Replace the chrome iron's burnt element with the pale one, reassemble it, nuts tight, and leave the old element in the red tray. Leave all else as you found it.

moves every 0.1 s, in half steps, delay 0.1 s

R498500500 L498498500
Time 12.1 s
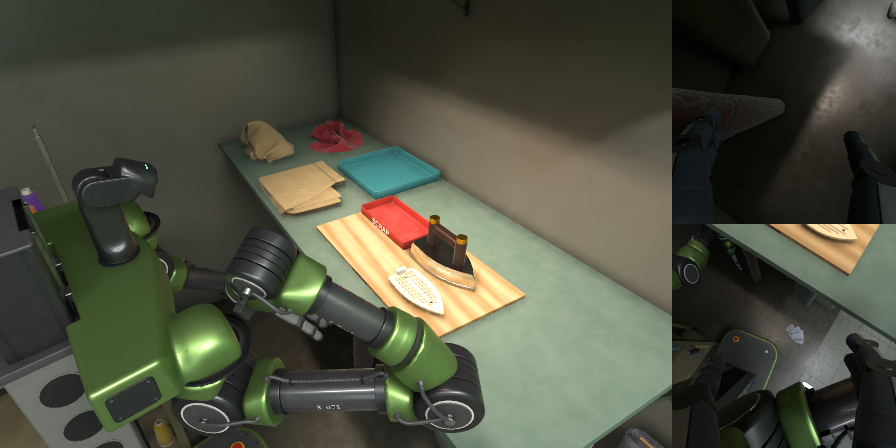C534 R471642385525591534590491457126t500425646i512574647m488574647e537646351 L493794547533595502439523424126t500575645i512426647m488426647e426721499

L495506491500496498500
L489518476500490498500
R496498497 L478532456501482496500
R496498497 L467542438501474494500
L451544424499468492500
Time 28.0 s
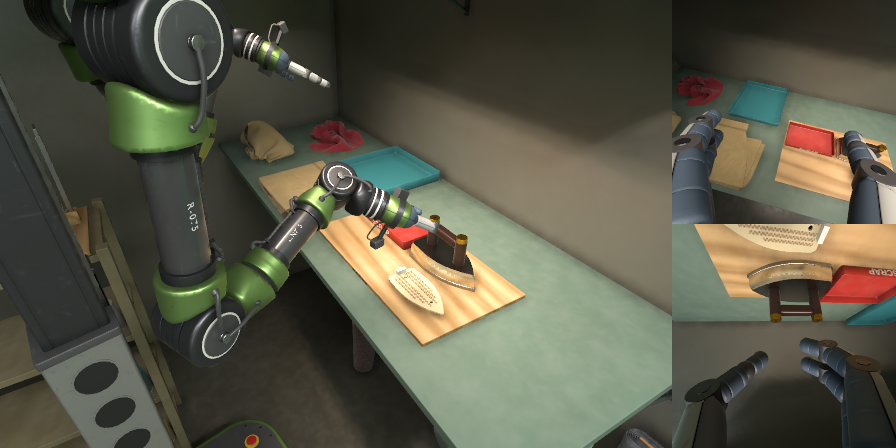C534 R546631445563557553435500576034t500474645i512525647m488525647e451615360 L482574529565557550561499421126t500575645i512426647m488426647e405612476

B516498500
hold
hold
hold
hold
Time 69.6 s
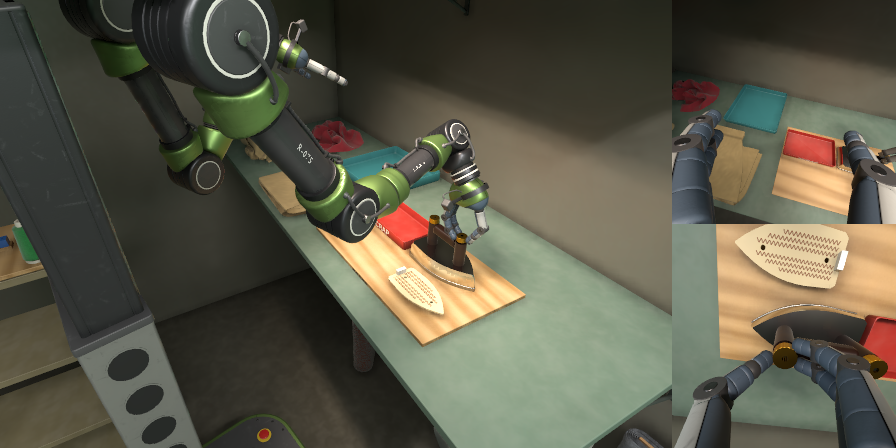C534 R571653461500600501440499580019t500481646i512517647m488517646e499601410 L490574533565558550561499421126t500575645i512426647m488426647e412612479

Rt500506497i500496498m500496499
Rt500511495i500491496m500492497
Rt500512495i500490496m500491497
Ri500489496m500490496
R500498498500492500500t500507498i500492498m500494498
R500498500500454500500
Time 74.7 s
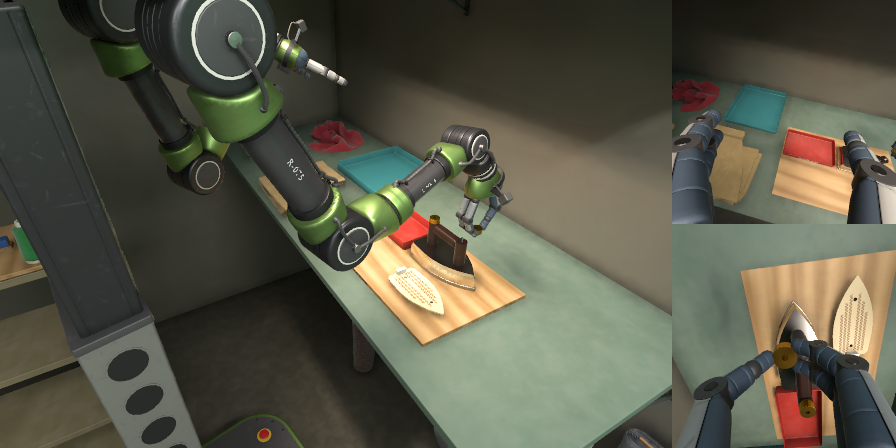C534 R580647460500600500410500457017t500482645i512516647m488515646e497606399 L490574533565558550561499421126t500575645i512426647m488426647e412612479

R557604486500510498500t500510497i500491497m500493498
R538612489500508498500t500511496i500490496m500492497
R523614493
R511602496i500489496
R505584497
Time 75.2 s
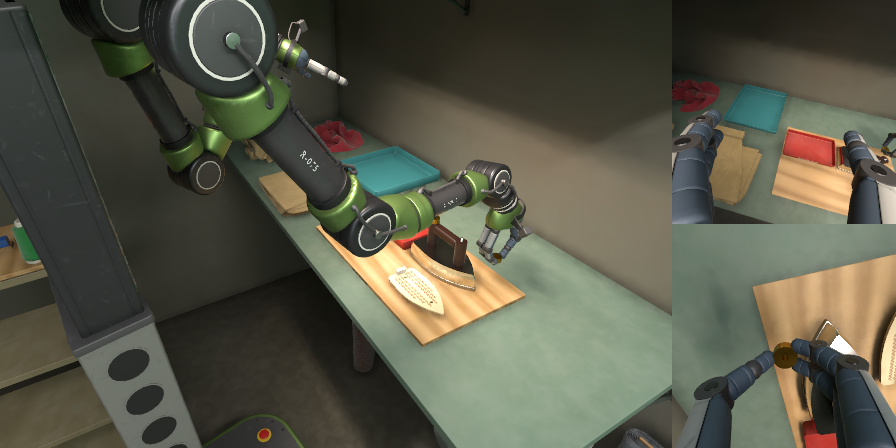C534 R593669457499600499407499464016t500482645i512516646m488515646e506601402 L490574533565558550561499421126t500575645i512426647m488426647e412612479

R501560496
R498538498t500508497i500492497m500494498
R498520498t500503499i500497499m500498499
Rt500499500i500501500m500501500
Rt500498500i500502500m500502500
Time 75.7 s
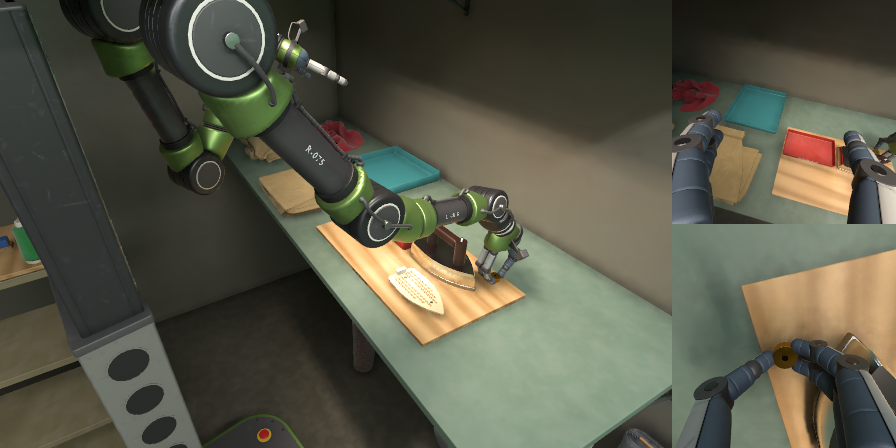C534 R594682457500600500407499464017t500482645i512516646m488515646e509598404 L490574533565558550561499421126t500575645i512426647m488426647e412612479

Rt500497500i500503500m500503500
Rt500496500i500505500m500504500
Rt500493500i500509500m500509500
Rt500492500i500509500m500510500
Rt500492500i500508500m500510500
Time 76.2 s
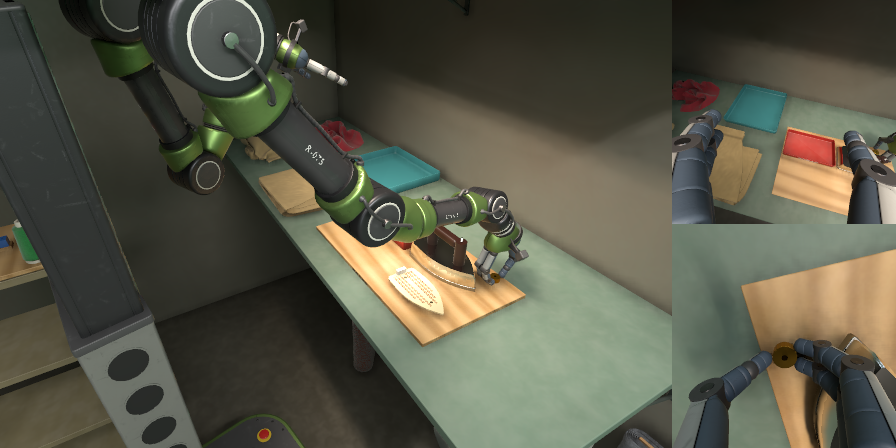C534 R594682457500600500407500464026t500477645i512521646m488519646e509598404 L490574533565558550561499421126t500575645i512426647m488426647e412612479

Rt500496501i500506501
Rt500501501m500505501
Rt500503500
Rt500503500i500502501m500500501
Rm500498501
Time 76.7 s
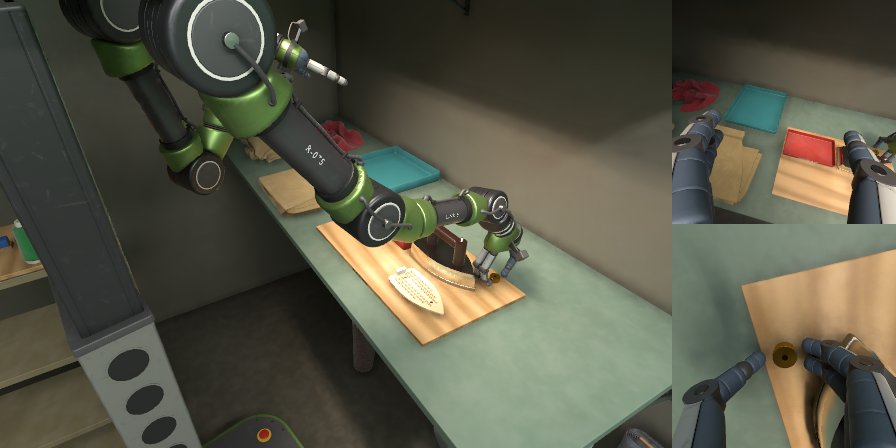C534 R594682457500600500407500464039t500472646i512527646m488529646e509598404 L490574533565558550561499421126t500575645i512426647m488426647e412612479

Ri500501500
Ri500500501m500497500
Ri500498500m500497500
R498488500500502500500i500497500m500497500
R498466500500504498500m500497500
R496432501500512498500
R489402504500522500500
